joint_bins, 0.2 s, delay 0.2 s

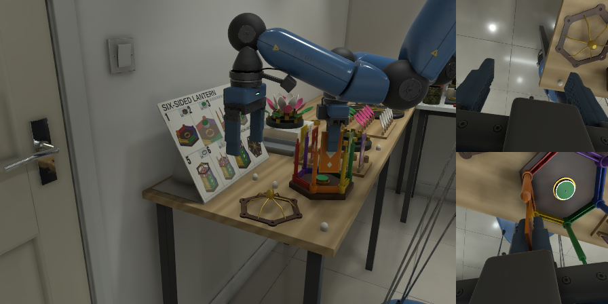R joints -48 15 87 0 -102 18, 377 117 156, 0 -1 -100, 50 -87 0, 6. L joints 27 18 97 0 -114 -27, 483 418 235, 0 0 -100, 0 -100 0, 94. Torso joints 832. Base. Camera 126 1092 489, 48 -81 -34, -86 -51 0

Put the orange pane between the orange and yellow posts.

128 129 117 128 138 128 11 128 128 128 128 128 128 255 128 128 128 128
